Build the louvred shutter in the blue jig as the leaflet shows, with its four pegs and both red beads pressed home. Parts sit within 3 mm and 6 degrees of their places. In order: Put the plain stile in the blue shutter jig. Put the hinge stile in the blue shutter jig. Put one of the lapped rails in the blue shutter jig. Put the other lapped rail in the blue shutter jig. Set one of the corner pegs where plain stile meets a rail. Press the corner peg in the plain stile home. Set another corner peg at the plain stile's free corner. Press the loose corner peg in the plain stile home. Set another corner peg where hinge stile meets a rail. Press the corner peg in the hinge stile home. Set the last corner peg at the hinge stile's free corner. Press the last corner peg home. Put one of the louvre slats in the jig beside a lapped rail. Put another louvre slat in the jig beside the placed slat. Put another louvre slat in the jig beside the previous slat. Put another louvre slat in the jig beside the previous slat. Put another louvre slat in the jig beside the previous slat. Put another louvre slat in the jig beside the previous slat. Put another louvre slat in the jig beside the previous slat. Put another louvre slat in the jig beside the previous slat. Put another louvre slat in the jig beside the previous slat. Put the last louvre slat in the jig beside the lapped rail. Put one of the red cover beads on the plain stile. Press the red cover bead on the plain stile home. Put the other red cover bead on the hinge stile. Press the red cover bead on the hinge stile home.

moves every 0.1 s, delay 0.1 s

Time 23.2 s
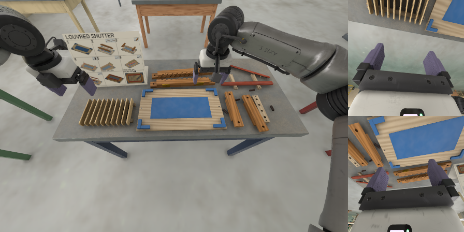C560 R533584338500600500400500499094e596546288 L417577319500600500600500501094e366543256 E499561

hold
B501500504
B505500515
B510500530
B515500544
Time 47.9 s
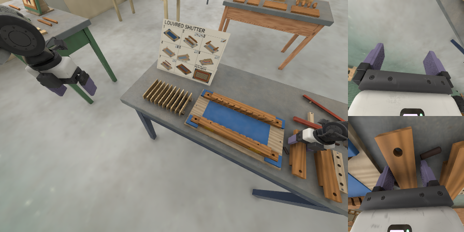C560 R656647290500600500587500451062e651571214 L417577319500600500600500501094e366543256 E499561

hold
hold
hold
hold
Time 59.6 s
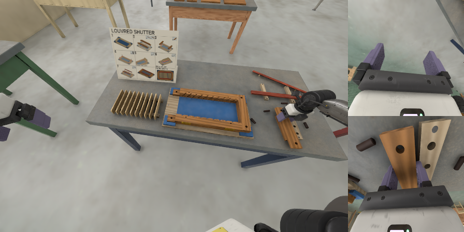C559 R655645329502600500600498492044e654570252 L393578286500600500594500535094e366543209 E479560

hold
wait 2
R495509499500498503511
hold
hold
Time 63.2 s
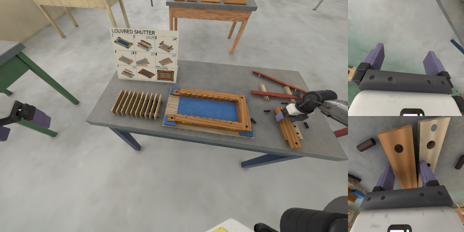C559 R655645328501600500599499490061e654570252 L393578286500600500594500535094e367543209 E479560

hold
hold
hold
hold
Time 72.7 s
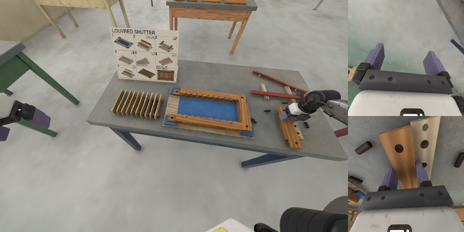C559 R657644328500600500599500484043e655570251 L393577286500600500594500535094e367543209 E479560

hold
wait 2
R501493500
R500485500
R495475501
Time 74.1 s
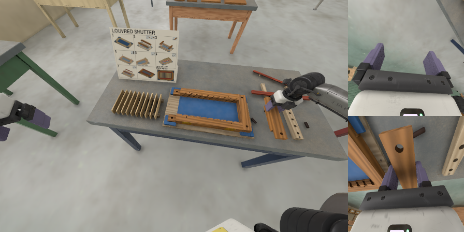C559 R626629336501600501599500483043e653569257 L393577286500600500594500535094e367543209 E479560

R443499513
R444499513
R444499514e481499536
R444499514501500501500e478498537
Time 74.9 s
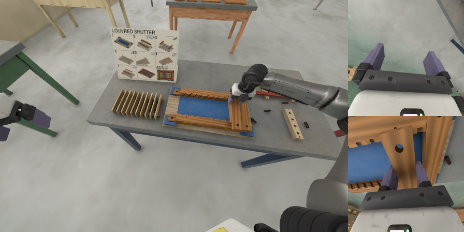C559 R579628347500600503599500484043e637569286 L393577286500600500594500535094e367543209 E479560

R443499514
R444499513
R444500513500500500500
R444499514501500500500
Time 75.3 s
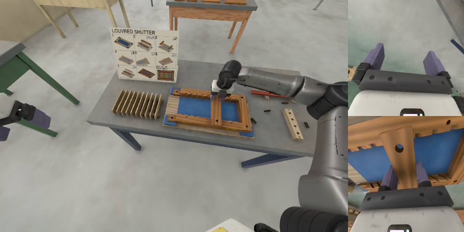C559 R555628353501600504599500484043e621570301 L393577286500600500594500535094e367543209 E479560

R443499514e454497527
R444499513
R444498513
R444499513501500500500
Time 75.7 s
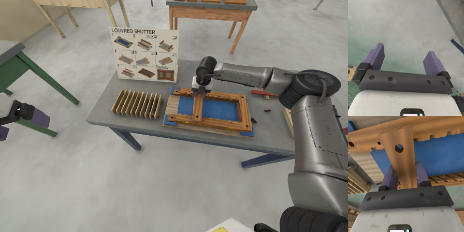C559 R531627359501600504599500483043e602569313 L393577286500600500594500535094e367543209 E479560

R444501513
R448505512
R454510511
R468513508
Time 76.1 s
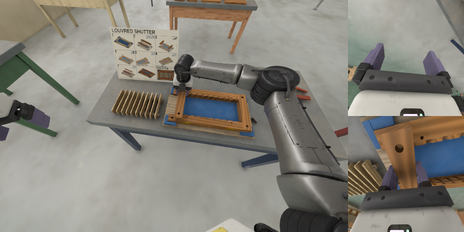C559 R509629364501600505599500483043e580571319 L393577286500600500594500535094e367543209 E479560

R483513505
R495509502
hold
hold
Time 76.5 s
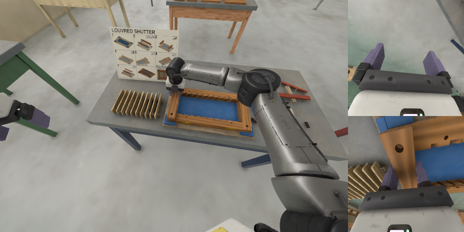C559 R502633366501600505599500483043e569574320 L393577286500600500594500535094e367543209 E479560

hold
hold
hold
R500502500
R499504500
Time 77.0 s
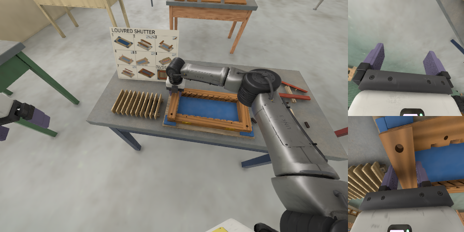C559 R502633366501600506599500483043e570574320 L393577286500600500594500535094e367543209 E479560

R499506500
R499505500
R500504499
R500502498
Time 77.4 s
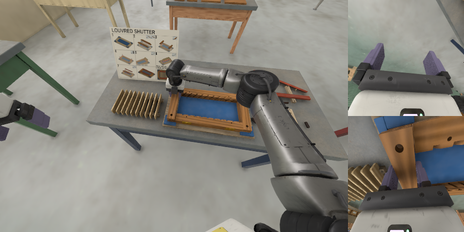C559 R501636366501600506599500483043e569575320 L393577286500600500594500535094e367543209 E479560

R500503499498500500500
R500504500497500501500
R500505501496500501500
R501505501496500500500
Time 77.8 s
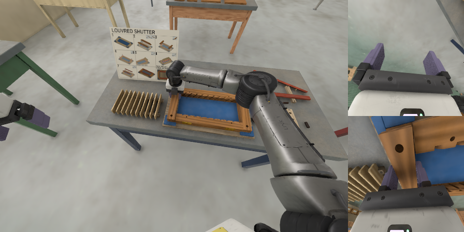C559 R501638366500600503599500483043e569576320 L393577286500600500594500535094e367543209 E479560

R501505501
R501506501
R501506500
R501505500
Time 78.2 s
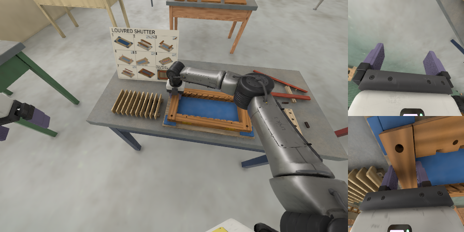C559 R502640366500600500599500483043e567578320 L393577286500600500594500535094e367543209 E479560

hold
hold
R501502500500500500512
R501501500
hold
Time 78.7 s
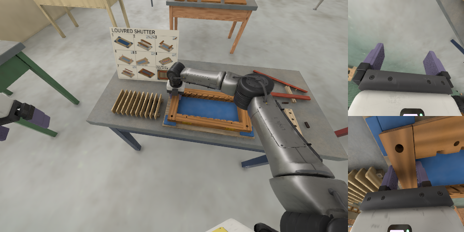C559 R502641366500600500599500484043e568578320 L393577286500600500594500535094e367543209 E479560

hold
hold
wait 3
R500496500
R500488500
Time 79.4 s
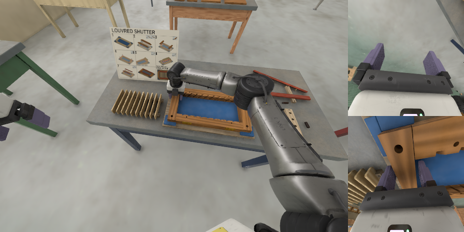C559 R502641366500600500599500484055e568578320 L393577286500600500594500535094e367543209 E479560

R504479499
R511473496501499500500
R524474492503498501466
R537481486505496503500
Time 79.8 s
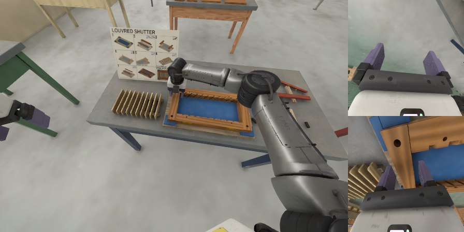C559 R504633365500600501599500484055e571574320 L393577286500600500594500535094e367543209 E479560

R548490483508494504500
R552497481511492505500e570492480
R553501481513491506500
R552502481514491506500
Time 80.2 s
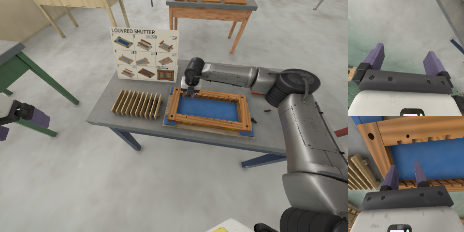C559 R522628359494599513600507493034e596570315 L393577286500600500594500535094e367543209 E479560

R553503481515491505500
R553503481515490505500
R553502482515491504500
R553502482516491504500
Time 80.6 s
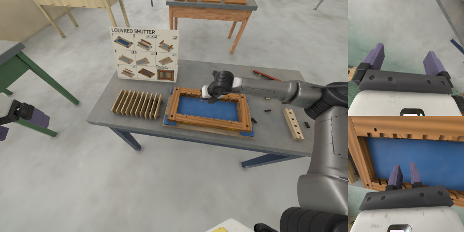C559 R544628351483593532599515509021e624571299 L393576286500600500594500535094e367543209 E479560

R552502482517491503500
R552502481517492503500
R552502481516492503500
R553502481517492502500
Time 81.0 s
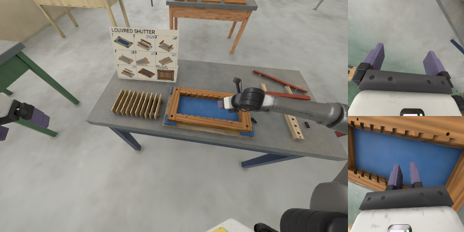C559 R566629343474582551596515525021e644572275 L393577286500600500594500535094e367543209 E479560

R554501481517493501500
R553501481517493501500
R553501482517494501500
R553502481517494501500e510499442
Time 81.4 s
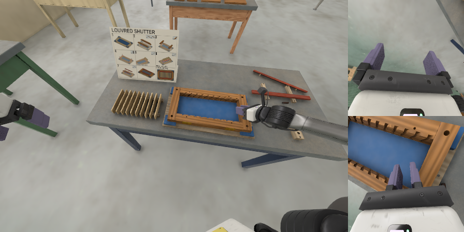C559 R588629335466567566592509538021e655568248 L393577286500600500594500535094e367543209 E479560

R550505481514495501500e506504448
R546510483510497501500e503503462
R536513489506499500500
R523515495
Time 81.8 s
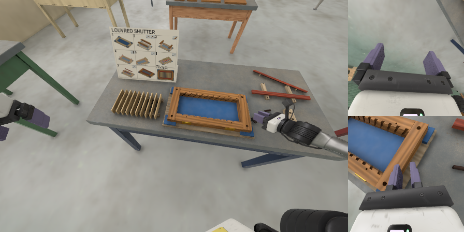C559 R610632327460552576589501546021e658568227 L393577286500600500594500535094e367543209 E479560

R510512499
R503506500500500500500
hold
hold
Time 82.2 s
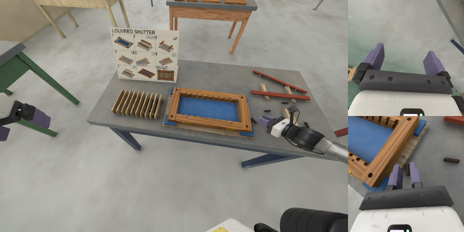C559 R616637325460550577589500546021e658570225 L393577286500600500594500535094e367543209 E479560

hold
hold
R499505502500501500500
R498510505500503500500
R496514507500504500500
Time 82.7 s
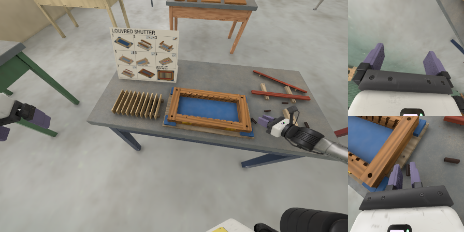C559 R616638326461550577589500545021e658571225 L393577286500600500594500535094e367543209 E479560

R496516506500503500500
R498515504500502500500
R500512501
R500507500
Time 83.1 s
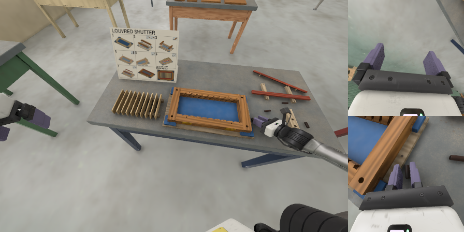C559 R614644328464550579591500542021e657581225 L393577286500600500594500535094e367543209 E479560

R500503500
hold
R500500500500501500488
hold
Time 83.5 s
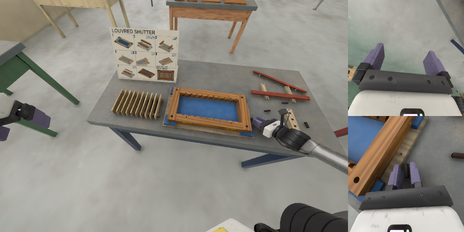C559 R614646328464550579591500541021e657583225 L393577286500600500594500535094e367543209 E479560

R500500500500500500500
hold
hold
hold
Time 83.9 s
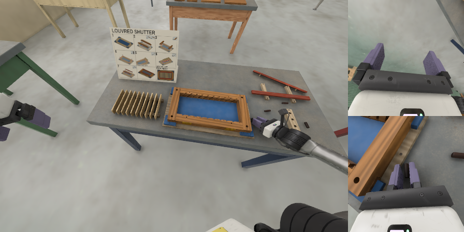C559 R614646328465550579591500541014e657583225 L393577286500600500594500535094e367543209 E479560

R500501500500500500496
hold
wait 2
R500493500
R499483500
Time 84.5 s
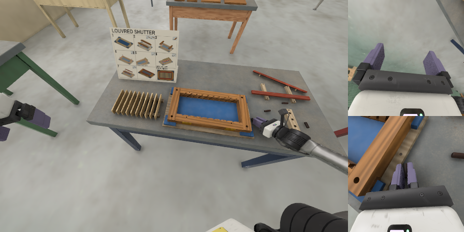C559 R614646328465550579591500541011e657583225 L393577286500600500594500535094e367543209 E479560

R493469501498500500500e503475502
R485461501495500501500e503468505
R472462502490500501500e502468516
R461469503485501502500e500473526 Le500500500
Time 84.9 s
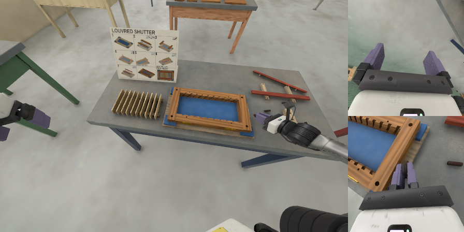C559 R610632328464554576591503541011e658574225 L393577286500600500594500535094e367543209 E479560

R455478503482501502500e497482533
R455486502481501501500e496492537
R456492502481502501500
R456494502480503501500
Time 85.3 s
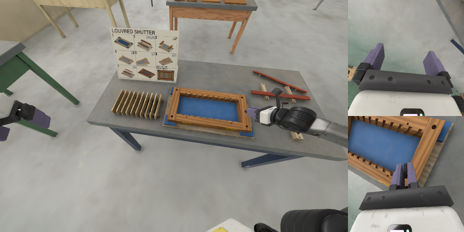C559 R592624329464571561592515537011e657566238 L393577286500600500594500535094e367543209 E479560

R456496502480503500500
R456497501481503499500
R456499501481503499500
R456500502480504499500
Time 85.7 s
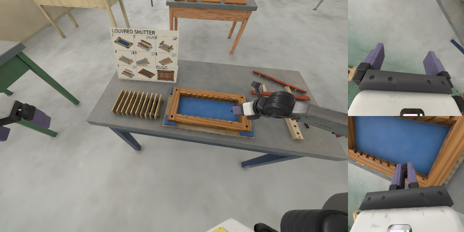C559 R574623330467585540593524527011e652568258 L393577286500600500594500535094e367543209 E479560

R456501502480504498500
R456501502481504497500
R457502501482504496500
R457502501481504496500
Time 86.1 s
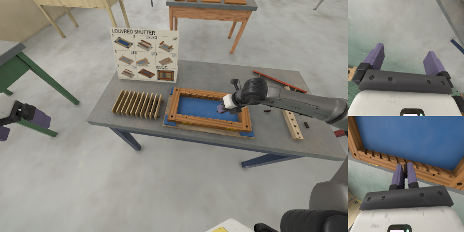C559 R555623331471594516595527514011e641572280 L393577286500600500594500535094e367543209 E479560

R456502501481505496500e458502544
R456501502482505495500e455501541
R457501502482505495500e453502537
R457502501482505494500e450504534
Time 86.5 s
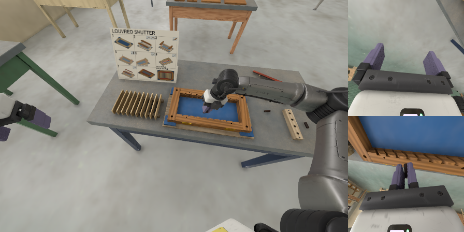C559 R537624331478597491598522500011e624574299 L393578286500600500594500535094e367543209 E479560

R457502501482504494500e450502530
R456501501483504493500
R454501502483504493500
R451502502484504493500
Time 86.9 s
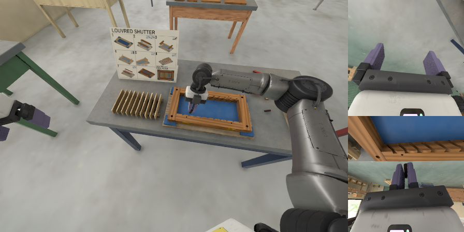C559 R518624332486593467599511489011e602574312 L393577286500600500594500535094e367543209 E479560

R451507502487503494500
R456512503491502495500
R469515502495502497500
R483514501
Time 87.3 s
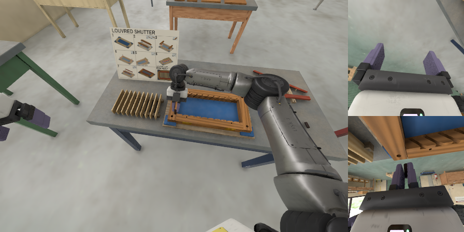C559 R499627333492587451599501484011e578578319 L393577286500600500594500535094e367543209 E479560

R495510501
hold
R500500500
hold
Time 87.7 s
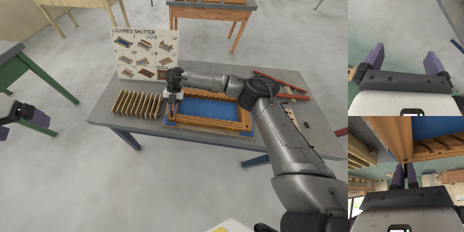C559 R497631333492587451599500483011e573580319 L393577286500600500594500535094e367543209 E479560

hold
hold
R500504500
R499507500
R499509499
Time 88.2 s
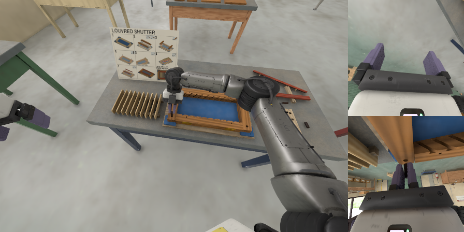C559 R496632333492587451599500484011e573580319 L393577286500600500594500535094e367543209 E479560

R499509499
R500508500
R500506500
hold
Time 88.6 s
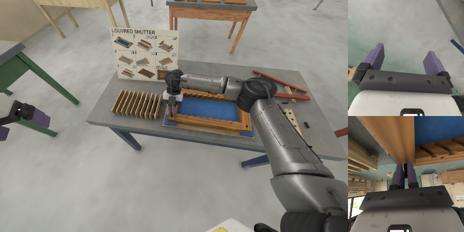C559 R496634333491587451599501484011e572582319 L393577286500600500594500535094e367543209 E479560

hold
hold
R499500499
R499495499
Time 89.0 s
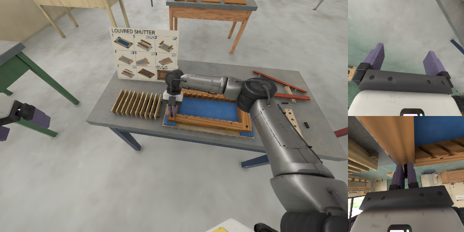C559 R496634333492587451599500484011e572582319 L393577286500600500594500535094e367543209 E479560

R500488500
R501488500
R500492500
hold
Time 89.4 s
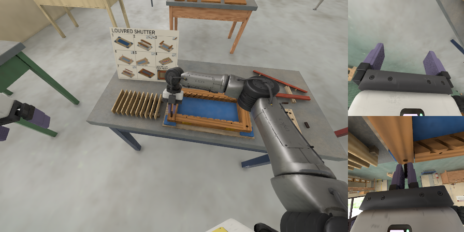C559 R496630333491587451599500484011e573580319 L393577286500600500594500535094e367543209 E479560

hold
hold
hold
R500503500502500499500
R500507501505500499500
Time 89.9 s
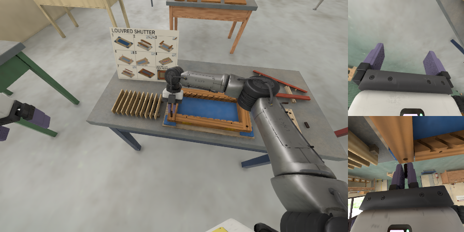C559 R496630333492587451599500484011e573580319 L393577286500600500594500535094e367543209 E479560

R499509500505500500500
R500509500504500500500
R500508500
R500506501
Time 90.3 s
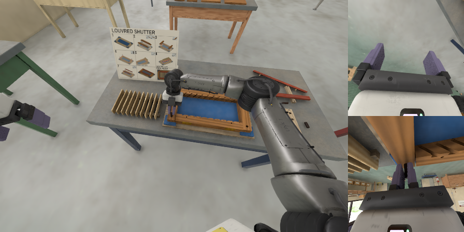C559 R496634333492590457599500484011e573580319 L393577286500600500594500535094e367543209 E479560

R500505501
hold
hold
R500499499
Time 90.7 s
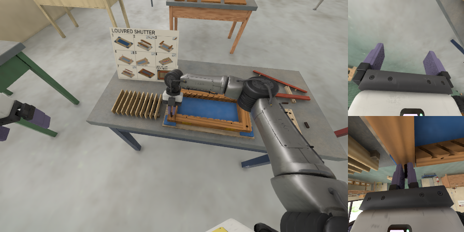C559 R496634333492590456599501484011e573581319 L393577286500600500594500535094e367543209 E479560

R500493500
R501484501
R503478505501499501500
R509478514502498503500
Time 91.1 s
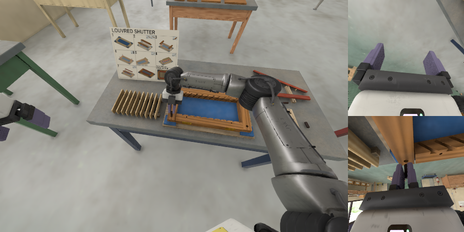C559 R496629334492590457599501484011e573579319 L393577286500600500594500535094e367543209 E479560

R515481524505497506500
R522488536511493512500
R526495544516490517500
R528502548520488520500
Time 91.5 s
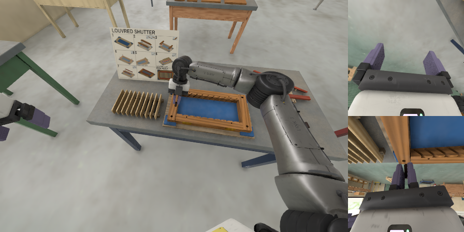C559 R503623345484593467599515492011e579575319 L393577286500600500594500535094e367543209 E479560

R527505549524487520500
R527507549526486519500
R527508548527487517500
R528509548528487516500
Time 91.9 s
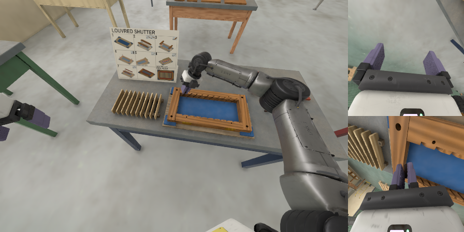C559 R515625366461592493590539521011e593579315 L393577286500600500594500535094e367543209 E479560

R528508549530488514500
R528508549531489513500
R527507549532490511500
R528508548532491509500
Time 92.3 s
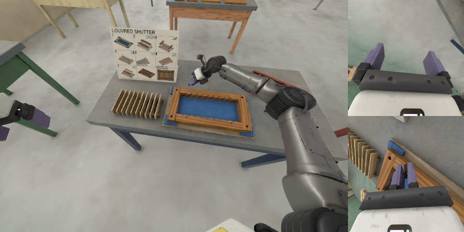C559 R527628386443579522575539553011e602585311 L393577286500600500594500535094e367543209 E479560

R527508548533492508500
R527511547533494506500
R527514546531495504500
R524519539524497503500
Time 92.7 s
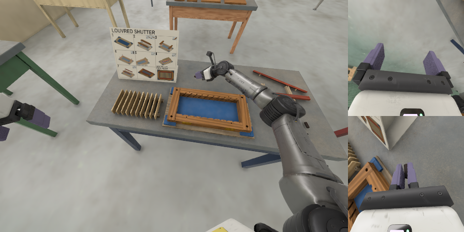C559 R539632406433557547565516574011e601595309 L393577286500600500594500535094e367543209 E479560

R520523532517499502500
R512524521510500501500
R505522511505501500500
R501518504
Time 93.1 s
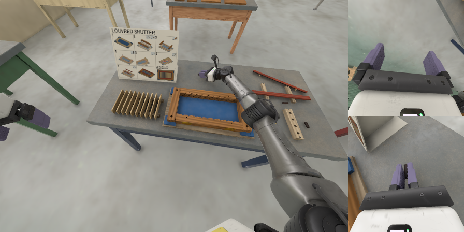C559 R546640417430544557563500577011e587603311 L393577286500600500594500535094e367543209 E479560

R500514501
R499508500
hold
R499501500
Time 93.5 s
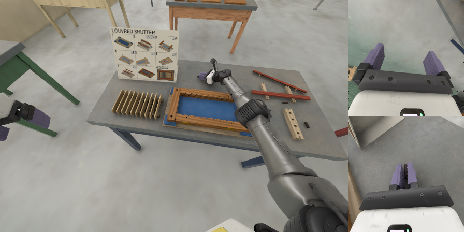C559 R547645418431544558564500577011e580603312 L393577286500600500594500535094e367543209 E479560

hold
R500500500500500501515
hold
hold
hold
